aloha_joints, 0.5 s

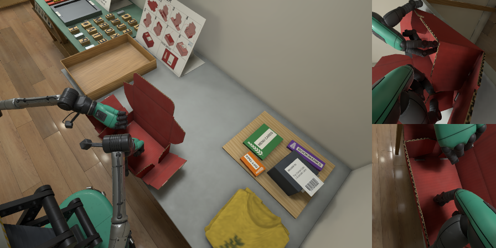R joints 51 24 -50 103 48 -94 6, 452 -40 36, -23 -26 -94, 61 71 -34, 96, tips 16 -10 123, 24 106 124, 6 106 124, -10 41 66, -22 39 60. L joints 28 46 -34 115 52 -46 -61, 533 119 49, 70 4 -71, -6 100 -1, 0, tips 17 -37 106, 19 -50 109, 6 -45 62, -10 -43 56, -22 -42 51. Torso joints 228. Base. Camera 422 -355 734, 37 37 -85, 76 -65 4
[0.489, 0.799, -0.591, 2.013, 0.904, -0.796, -1.059, 0.00, 0.017, -0.037, 0.106, 0.019, -0.050, 0.109, 0.006, -0.045, 0.062, -0.010, -0.043, 0.056, -0.022, -0.042, 0.051, 0.887, 0.425, -0.870, 1.805, 0.841, -1.640, 0.112, 1.00, 0.016, -0.010, 0.123, 0.024, 0.106, 0.124, 0.006, 0.106, 0.124, -0.010, 0.041, 0.066, -0.022, 0.039, 0.060, 0.228, 0.000, 0.000, 0.000]

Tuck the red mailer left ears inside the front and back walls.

[0.411, 0.811, -0.594, 2.039, 0.813, -0.699, -1.063, 0.01, 0.021, -0.057, 0.093, 0.024, -0.031, 0.091, 0.006, -0.045, 0.062, -0.010, -0.043, 0.056, -0.021, -0.041, 0.052, 0.896, 0.404, -0.891, 1.742, 0.847, -1.663, 0.101, 1.00, 0.015, -0.011, 0.123, 0.023, 0.106, 0.124, 0.005, 0.122, 0.123, -0.010, 0.041, 0.065, -0.021, 0.039, 0.059, 0.227, 0.000, 0.000, 0.000]
